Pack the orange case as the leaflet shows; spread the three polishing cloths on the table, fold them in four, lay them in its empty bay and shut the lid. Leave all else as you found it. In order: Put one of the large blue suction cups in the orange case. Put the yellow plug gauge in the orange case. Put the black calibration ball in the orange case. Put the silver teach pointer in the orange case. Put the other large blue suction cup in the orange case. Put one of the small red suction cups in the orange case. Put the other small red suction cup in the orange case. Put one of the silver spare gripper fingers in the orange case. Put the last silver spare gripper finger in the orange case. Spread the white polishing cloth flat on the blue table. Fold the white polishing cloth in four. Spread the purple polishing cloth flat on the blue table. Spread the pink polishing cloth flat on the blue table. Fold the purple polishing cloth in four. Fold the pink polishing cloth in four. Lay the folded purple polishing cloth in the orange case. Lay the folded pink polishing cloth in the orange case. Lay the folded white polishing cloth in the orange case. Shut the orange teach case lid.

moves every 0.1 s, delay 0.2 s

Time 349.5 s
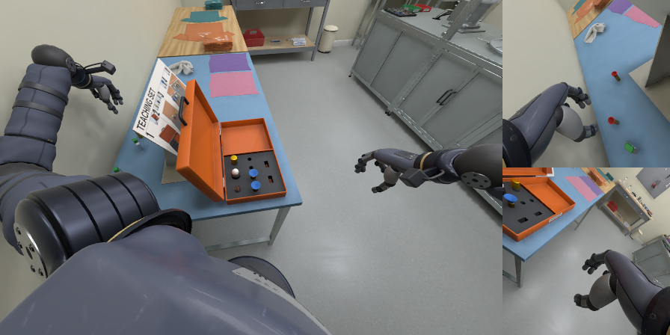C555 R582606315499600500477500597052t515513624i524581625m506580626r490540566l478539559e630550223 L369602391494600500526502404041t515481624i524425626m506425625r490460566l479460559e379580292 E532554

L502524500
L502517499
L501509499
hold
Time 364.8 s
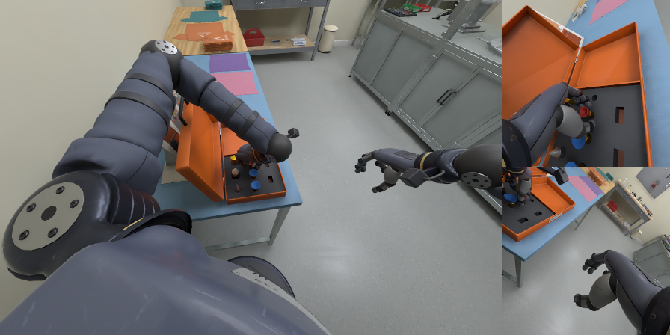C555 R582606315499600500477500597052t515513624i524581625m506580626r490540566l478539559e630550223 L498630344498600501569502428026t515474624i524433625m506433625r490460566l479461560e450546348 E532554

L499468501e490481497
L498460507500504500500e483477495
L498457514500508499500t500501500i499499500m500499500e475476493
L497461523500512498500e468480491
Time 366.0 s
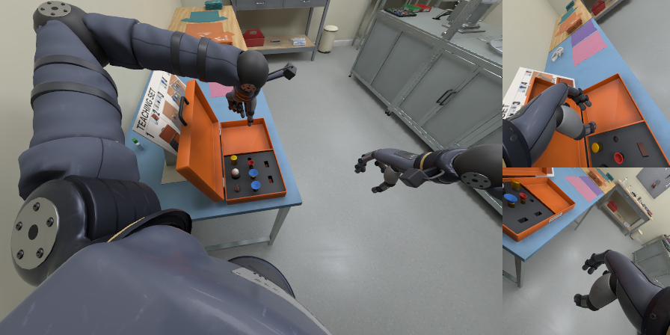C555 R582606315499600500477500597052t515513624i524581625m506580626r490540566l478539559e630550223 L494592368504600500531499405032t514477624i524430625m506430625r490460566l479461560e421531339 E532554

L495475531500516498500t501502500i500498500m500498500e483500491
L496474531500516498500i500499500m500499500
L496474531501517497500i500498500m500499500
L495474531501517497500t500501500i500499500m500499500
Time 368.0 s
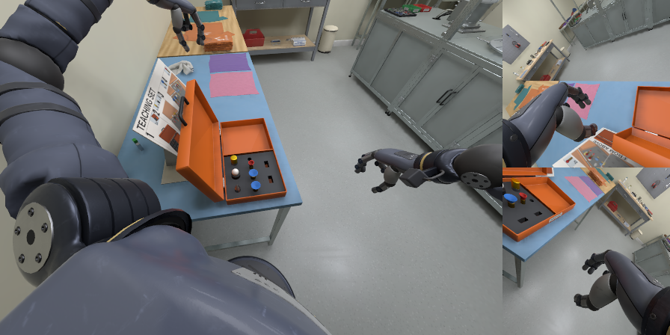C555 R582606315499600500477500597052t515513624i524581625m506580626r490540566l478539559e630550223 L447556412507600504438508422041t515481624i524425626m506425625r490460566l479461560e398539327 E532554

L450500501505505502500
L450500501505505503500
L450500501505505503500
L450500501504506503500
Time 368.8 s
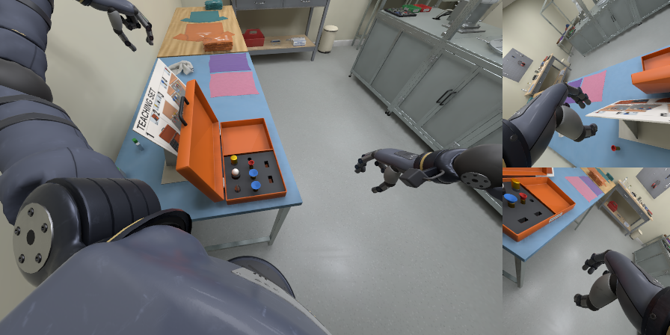C555 R582606315499600500477500597052t515513624i524581625m506580626r490540566l478539559e630550223 L404557414502599517426513434041t515481624i524425626m506425625r490460566l479461560e392544321 E532554

L466527508503497503500
L480539511502493502500
L491546513501489501500
L498548513500488500500
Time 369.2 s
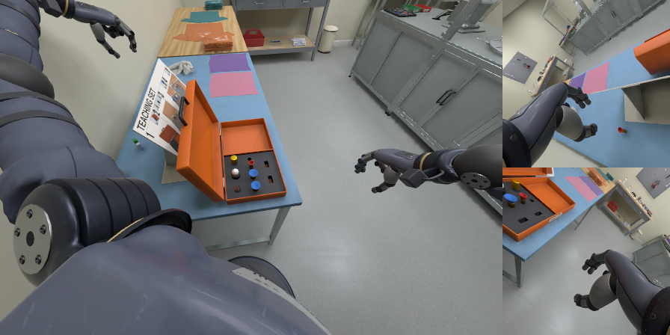C555 R582606315499600500477500597052t515513624i524581625m506580626r490540566l478539559e630550223 L387564416499597522426514435041t515481624i524425626m506425625r490460566l479461560e393543322 E532554

L500548513500488500500
L500549514500488500500
L500549514501488500500
L500549514501487500500
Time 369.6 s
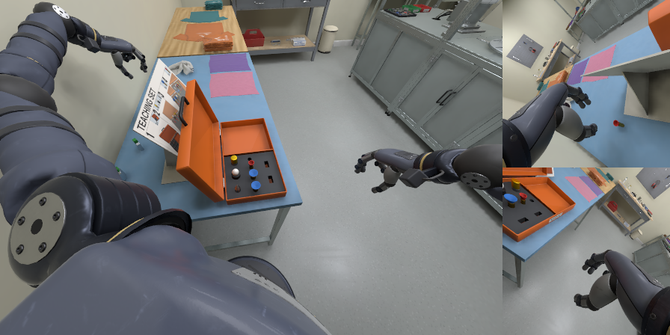C555 R582606315499600500477500597052t515513624i524581625m506580626r490540566l478539559e630550223 L385585422495598521438514423041t515481624i524425626m506425625r490460566l479461560e390550320 E532554

L500548513500488500500
L501543512500489500500
L501536510501491500500
L501528507501493500500
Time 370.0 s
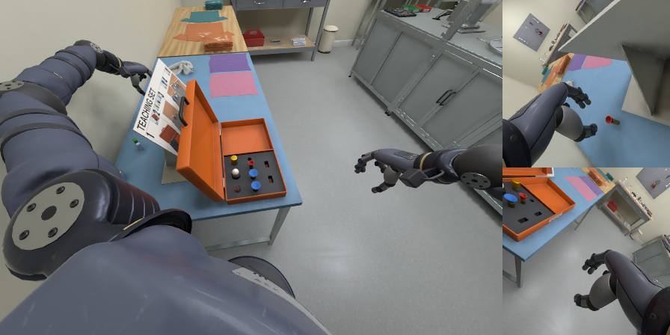C555 R582606315499600500477500597052t515513624i524581625m506580626r490540566l478539559e630550223 L385605428491598520452513413041t515481624i524425626m506425625r490460566l479461560e391553321 E532554

L500519505500495500500e506502507
L500510503500497500500e505499505
hold
hold
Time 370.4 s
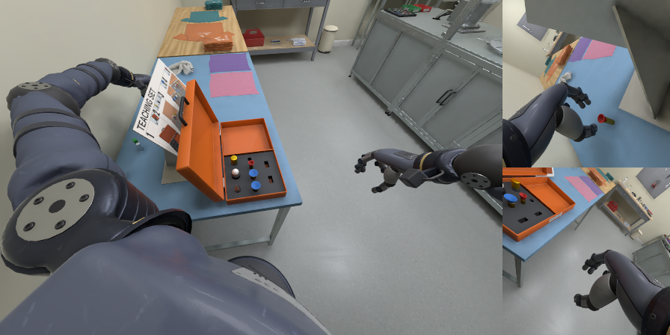C555 R582606315499600500477500597052t515513624i524581625m506580626r490540566l478539559e630550223 L385616430489597519461514409041t515481624i524425626m506425625r490460566l479461560e394556324 E532554

hold
hold
L500515499
L500530498500501499500
L500533499
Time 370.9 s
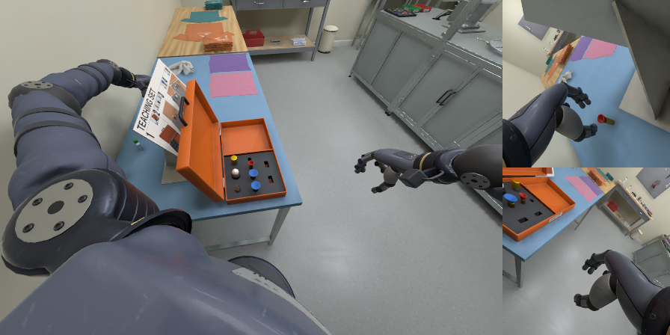C555 R582606315499600500477500597052t515513624i524581625m506580626r490540566l478539559e630550223 L385617431489597520461514409041t515481624i524425626m506425625r490460566l479461560e395556325 E532554

L500527500
L501519500
L500512499
hold
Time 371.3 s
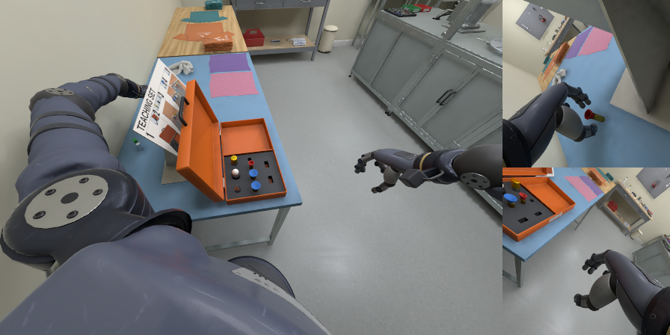C555 R582606315499600500477500597052t515513624i524581625m506580626r490540566l478539559e630550223 L385629430490598520461514409041t515481624i524425626m506425625r490460566l479461560e398561327 E532554

hold
L500500500
hold
hold
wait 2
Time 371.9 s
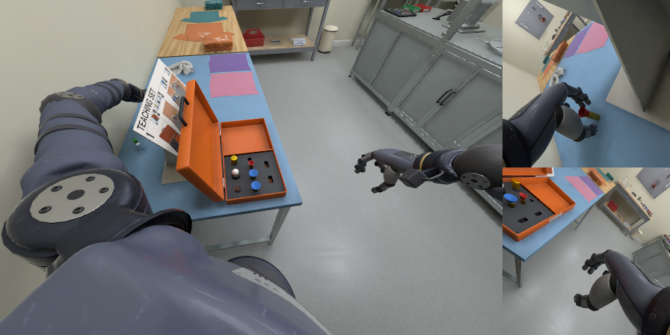C555 R582606315499600500477500597052t515513624i524581625m506580626r490540566l478539559e630550223 L385632430490598520461514409041t515481624i524425626m506425625r490460566l479461560e399563328 E532554

L499500501
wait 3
Lt500491500i500509500m500508500
Lt500488500i500512500m500512500
Lt500488500i500513500m500512500
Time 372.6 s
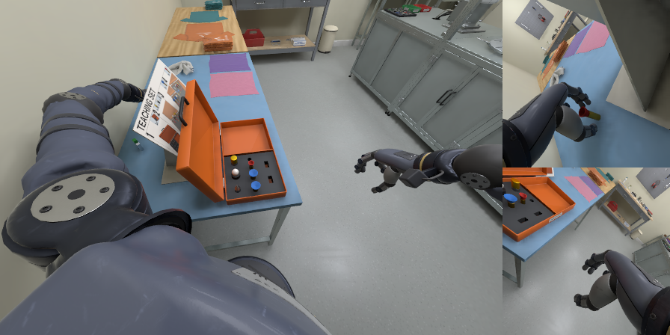C555 R582606315499600500477500597052t515513624i524581625m506580626r490540566l478539559e630550223 L384632430490598520461514409041t515481624i524425626m506425625r490460566l479461560e399563329 E532554

Lt500494500i500503500m500505500
Lt500496499i500503499m500502499r500500499l500500499
Lt500498500i500504500m500503500r501500500l501500500
Lt500500499i500501500m500501500r501500500l501500500
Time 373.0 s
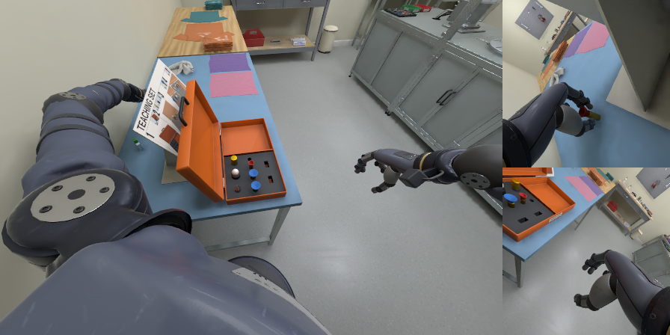C555 R582606315499600500477500597052t515513624i524581625m506580626r490540566l478539559e630550223 L384632430490598520461514409016t515469625i524438626m506437625r490460566l479461560e399563329 E532554

Lt500495498i499503499m500503499r500500499l500500499
Lt500498500i500502500m500503500r499500500l499500500
Lt500498500i500503500m500501500
Lt501494499i500505499m500503499r500500498l500500499
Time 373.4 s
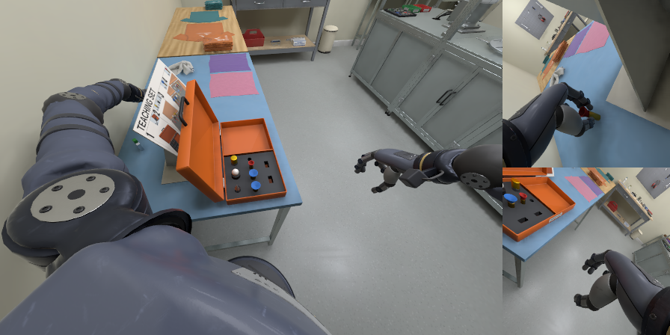C555 R582606315499600500477500597052t515513624i524581625m506580626r490540566l478539559e630550223 L384632430490598520461514409012t515467623i524440625m506439625r491460566l479461559e399563329 E532554

Lt501488496i499506498m500505498r500500497l501499497
Lm500505498
Lt501488496i499507498m499506498r500500497l501499497
Lr500500497
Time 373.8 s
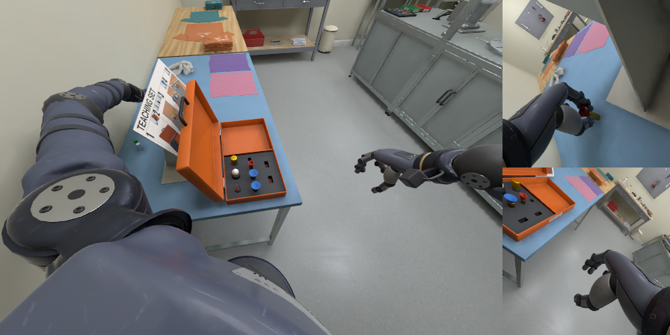C555 R582606315499600500477500597052t515513624i524581625m506580626r490540566l478539559e630550223 L384632430490598520461514409008t515465624i524442625m506441625r490460564l479461558e399563329 E532554

Ll500500498
Lr500500497l500500498
hold
Li498507497r500499497l500499498
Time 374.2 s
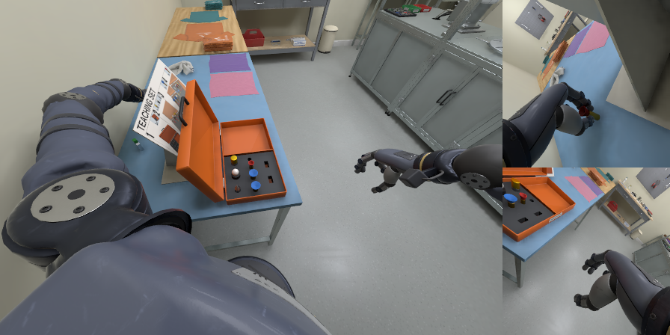C555 R582606315499600500477500597052t515513624i524581625m506580626r490540566l478539559e630550223 L384632430490598520461514409006t515464623i524443625m505443624r490460560l479460554e399563329 E532554

hold
hold
L499493500m501504498r500499499l500499498e496501496
L499485500
L497475500
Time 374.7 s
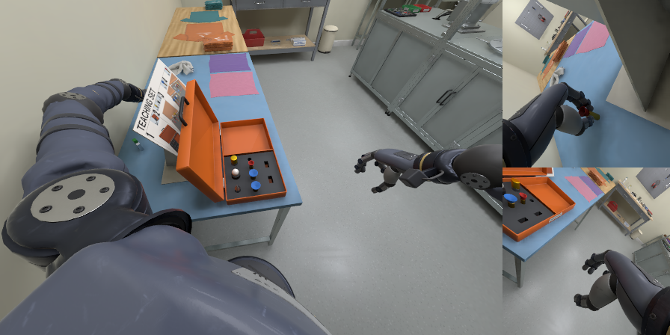C555 R582606315499600500477500597052t515513624i524581625m506580626r490540566l478539559e630550223 L384632430490598520461514409006t515464623i524443625m505443624r490459557l478459552e399563329 E532554

L498466500t501490497i498506498m500503499r499499499
L497458499t501492498i499505498m500502499
L497452498r500499499
L496450496499500500500
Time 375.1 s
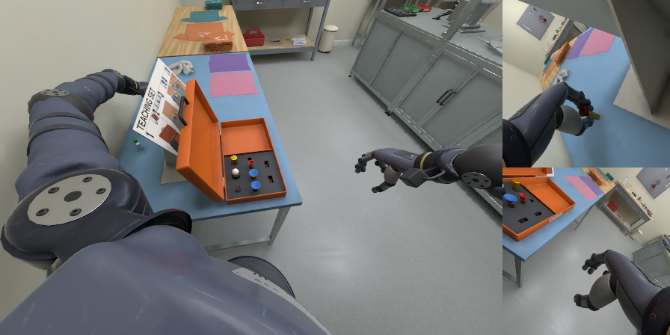C555 R582606315499600500477500597052t515513624i524581625m506580626r490540566l478539559e630550223 L384622431490598520461514409007t515464623i524443625m507442624r490458556l478458551e396560326 E532554

L496449494r500499500
L496449494499500501500
L497450494t502490497i498506498m499504498
L497450494499500500500t502489496i498507498
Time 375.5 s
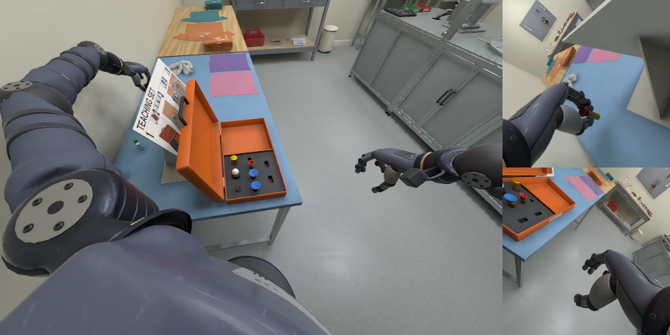C555 R582606315499600500477500597052t515513624i524581625m506580626r490540566l478539559e630550223 L382601429490598519461514409007t515464624i524442625m507442625r490457556l478458550e392554322 E532554

L497450494499500500500t502488496m500505498
L497450495499500501500
L497450494499499501500i498508497
L501450493e509479507
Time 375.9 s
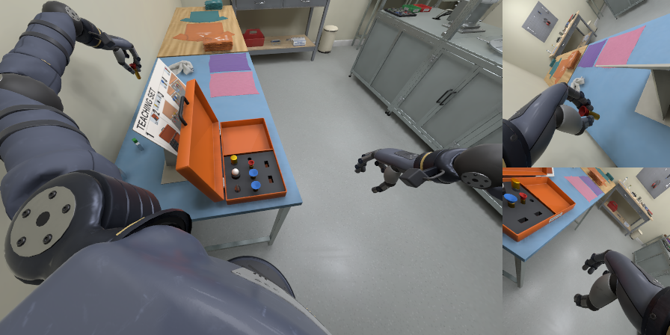C555 R582606315499600500477500597052t515513624i524581625m506580626r490540566l478539559e630550223 L381580427489598518461513409006t515463623i524442625m506442624r490457556l478458550e392550322 E532554

L507453492498499500500e509478505
L521464489498498500500
L537479487498497499500t501490497m500503499
L545491486497496499500t502489496m499504498
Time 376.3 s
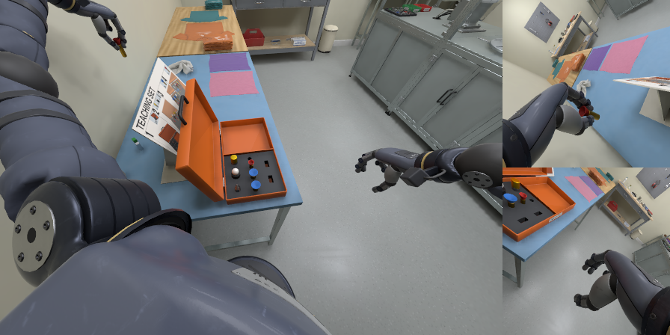C555 R582606315500600500477500597052t515513624i524581625m506580626r490540566l478539559e630550223 L381559423489598517462511408006t516464624i524442625m507442624r490457556l478458550e395542324 E532554

L548497487497496498500
L549500487497496498500
L549500486498496498500
L549500486498496498500
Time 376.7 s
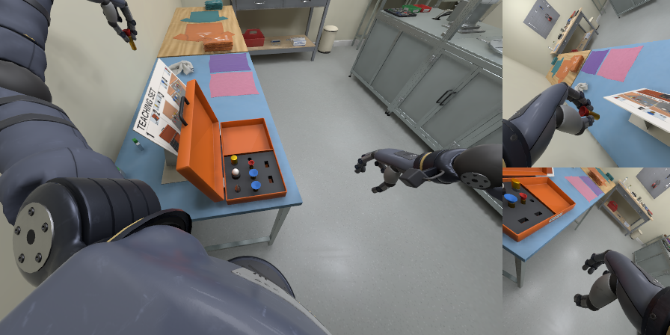C555 R582606315499600500477500597052t515513624i524581625m506580626r490540566l478539559e630550223 L398553418489599513467509406006t516464623i524442625m506442624r490457556l478458550e391545320 E532554

L549500486497496498500
L549499486497496498500
L549500486498496498500e505493504
L549500486498496498500
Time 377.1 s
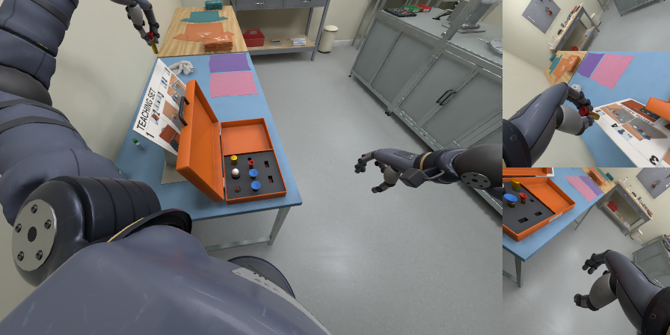C555 R582606315499600500477500597052t515513624i524581625m506580626r490540566l478539559e630550223 L419554412491599509473506404006t516464623i524442625m506442624r490457556l478458550e391546320 E532554

L549499486498496498500
L549500486497496498500
L548500486497496498500
L548500486497496498500
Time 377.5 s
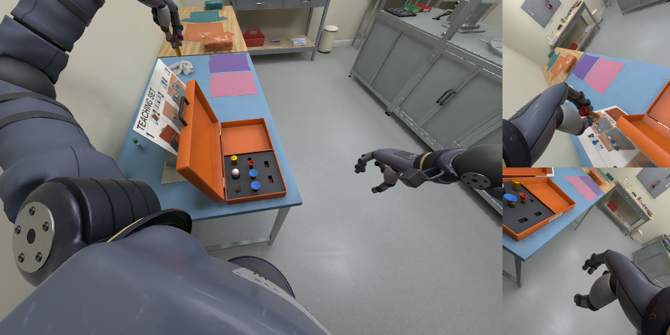C555 R582606315499600500477500597052t515513624i524581625m506580626r490540566l478539559e630550223 L440554406493600506479504402006t516464623i524442625m506442624r490457556l478458550e394543323 E532554

L548501485498496498500
L545508482499493499500e517489511
L540516478499489500500e515491509
L530524475500486501500e512497508
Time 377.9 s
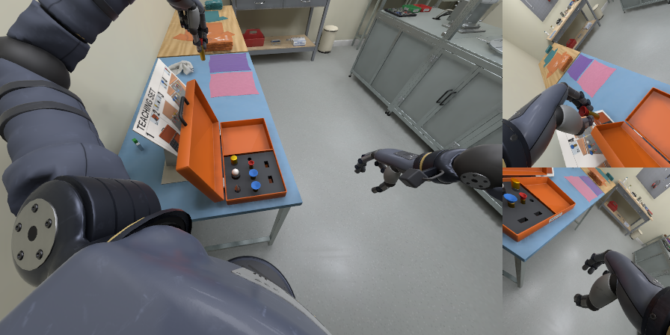C555 R582606315499600500477500597052t515513624i524581625m506580626r490540566l478539559e630550223 L461554400495600502485501401006t516464623i524442625m506442624r490457556l478458550e401539329 E532554

L523531474501485501500t501488496m501503499e509498506
L518534474502484502500e510497506
L516533473502483502500e515498509
L516534473502483502500e518500511
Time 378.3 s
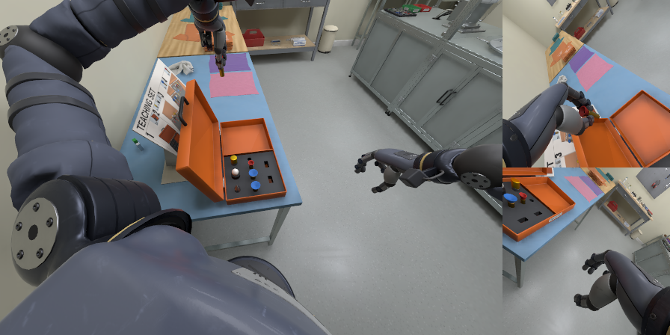C555 R582606315499600500477500597052t515513624i524581625m506580626r490540566l478539559e630550223 L475564390494600501504502400006t515464623i524442625m506442624r490457556l478458550e406536332 E532554

L517534473501483502500e523499513
L517534473501483502500
L517534473502484502500
L517534473502484502500e536494513
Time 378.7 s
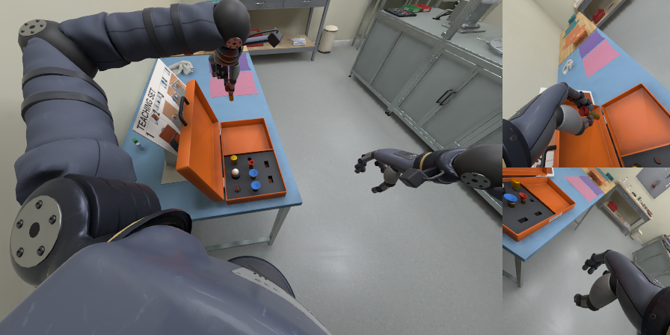C555 R582606315499600500477500597052t515513624i524581625m506580626r490540566l478539559e630550223 L482578379490599503529505404006t515464623i524442625m507442625r490457556l478458550e414536337 E532554

L517534473501483502500e542483510
L517533474501483502500e548480508
L517534474502483502500e549490508
L516536475502484502500e547505509
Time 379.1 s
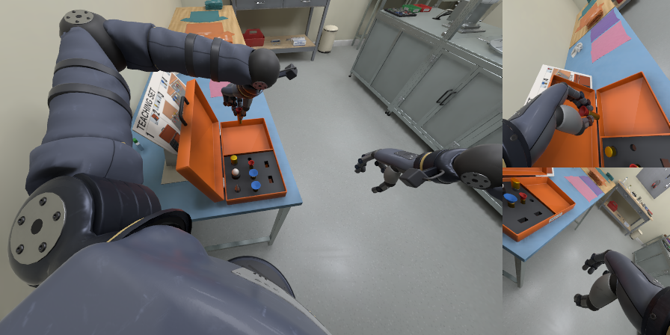C555 R582606315500600500477500597052t515513624i524581625m506580626r490540566l478539559e630550223 L489593367487599503550509414006t515463623i524442625m507442625r490457556l478458550e429533342 E532554

L514538477501485502500e541518509
L510537484501490501500e530522507
L505535491500494501500e519520505
L501527497e511515503
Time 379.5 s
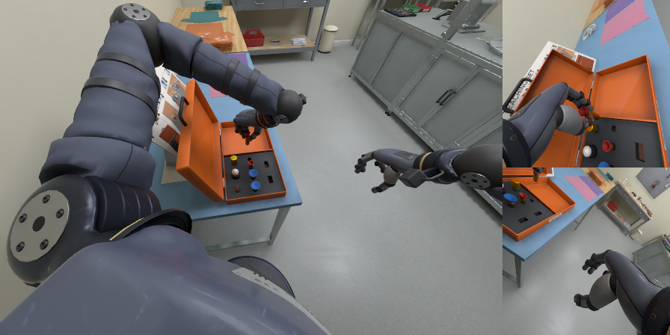C555 R582606315499600500477500597052t515513624i524581625m506580626r490540566l478539559e630550223 L495609356483598502569514429006t515464623i524442625m507442625r490457556l478458550e448534346 E532554

L500519499t501493498i499506498m500501500e505511502
L500510500e501506501
Le501501500
Lm500502499
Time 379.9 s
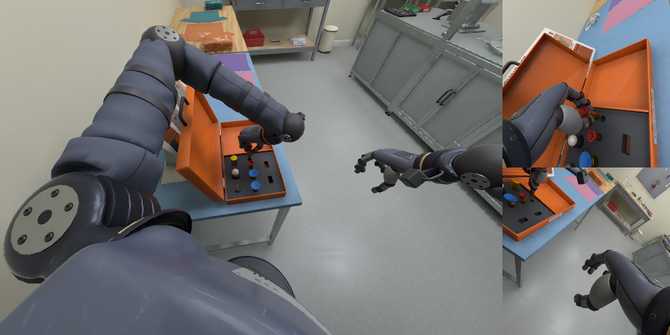C555 R582606315499600500477500597052t515513624i524581625m506580626r490540566l478539559e630550223 L497621354481598501572514432007t515464623i524442625m507442625r490457556l478458550e454541348 E532554

hold
hold
L500502501t501491497i498507498
L500504501
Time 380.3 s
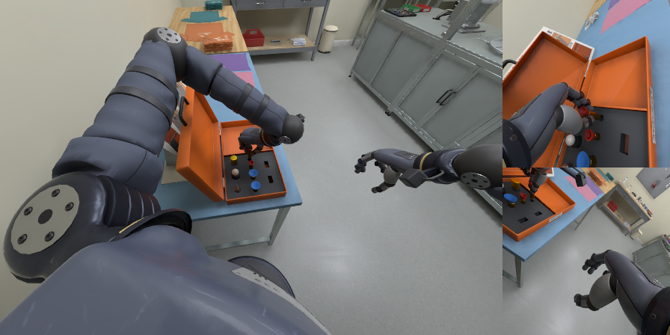C555 R582606315499600500477500597052t515513624i524581625m506580626r490540566l478539559e630550223 L497622354482598501572514432007t515464624i524442625m506442625r490457556l478458550e455541348 E532554

L500505501t502491497m500503499
L500504500
L500504500
L500504500
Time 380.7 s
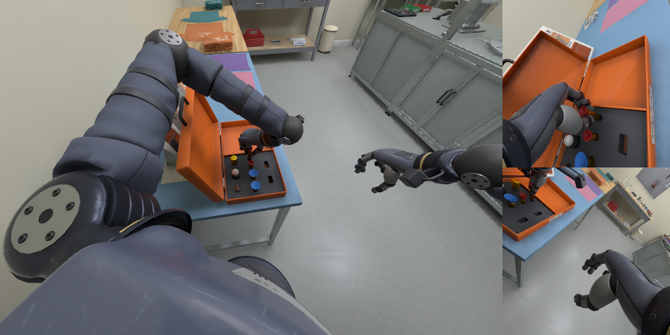C555 R582606315499600500477500597052t515513624i524581625m506580626r490540566l478539559e630550223 L497623354482598501572514432007t515464624i523442626m506442625r490457556l478458550e455542348 E532554

hold
hold
L500500499
hold
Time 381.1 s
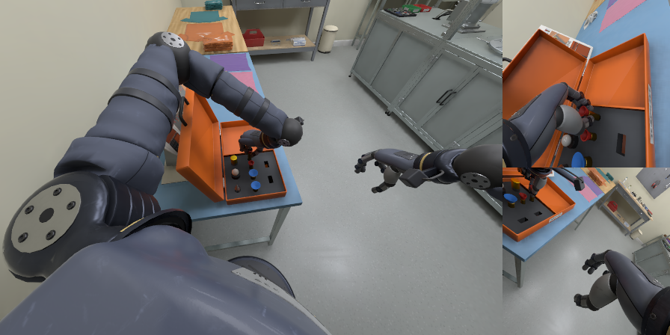C555 R582606315499600500477500597052t515513624i524581625m506580626r490540566l478539559e630550223 L497625355482598501572514432007t515464624i523442626m506442625r490457556l478458550e455543348 E532554

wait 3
L499501500
L499503500
L500504500
L500504500
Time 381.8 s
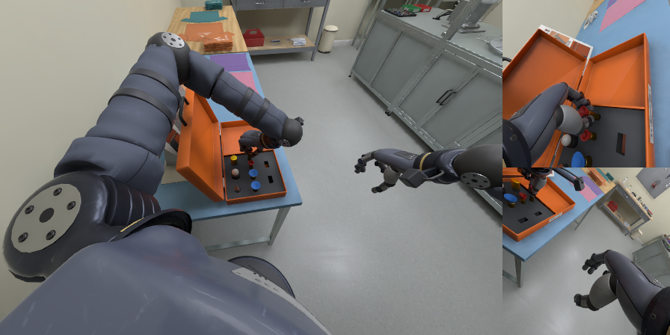C555 R582606315499600500477500597052t515513624i524581625m506580626r490540566l478539559e630550223 L497625354482598501572514432007t515464624i523442626m506442625r490457556l478458550e455543348 E532554

L500504500
L500504500
L500504500
L500505500
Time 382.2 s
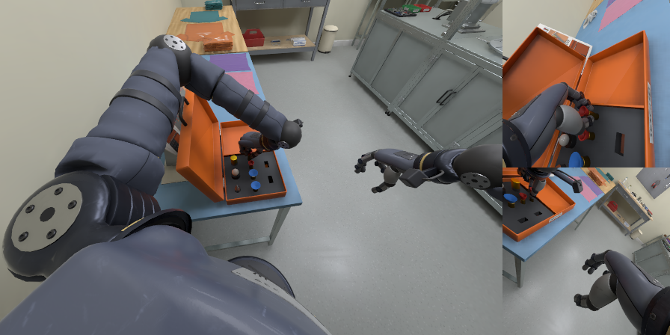C555 R582606315499600500477500597052t515513624i524581625m506580626r490540566l478539559e630550223 L496627354482598501572514432007t515464624i523442626m506442625r490457556l478458550e456544348 E532554

L500505500
L500504499
L500504499
hold
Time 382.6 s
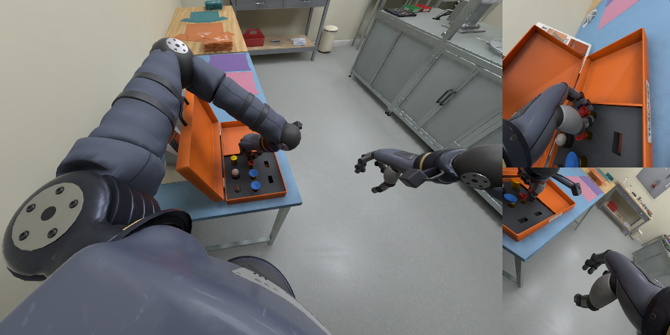C555 R582606315499600500477500597052t515513624i524581625m506580626r490540566l478539559e630550223 L497629354482598501572514432007t515464624i523442626m506442625r490457556l478458550e456546348 E532554

hold
hold
hold
hold
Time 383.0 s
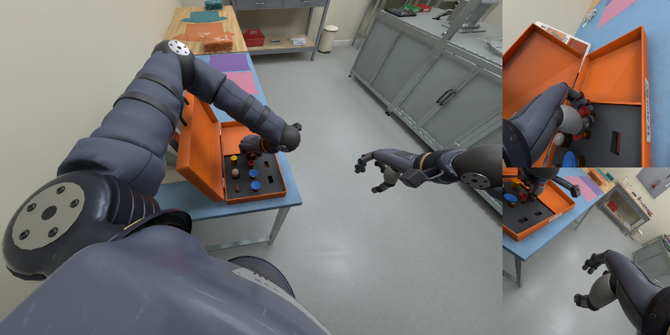C555 R582606315499600500477500597052t515513624i524581625m506580626r490540566l478539559e630550223 L497630354482598501572514432007t516464624i523442626m506442625r490457556l478458550e456546348 E532554

L500500500t501496499i499504499m500501500
Lt499500500i500501500m500501500
Lt500502500i500499500m500498500
Lt500503500i500497500m500497500
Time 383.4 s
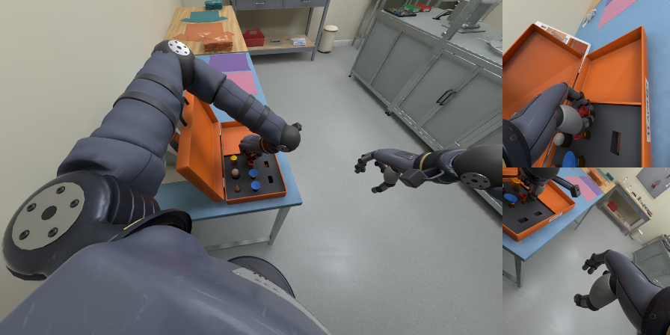C555 R582606315499600500477500597052t515513624i524581625m506580626r490540566l478539559e630550223 L497630354482598501572514432008t516464624i524442626m506442625r490457556l478458550e456546348 E532554

Lt500503500i500496500m500496500
Lt500506500i500492500m500494500r500501502l500501501
Li500494500m500495500r500500504l501502505
Lm500496500r500501505l500501504
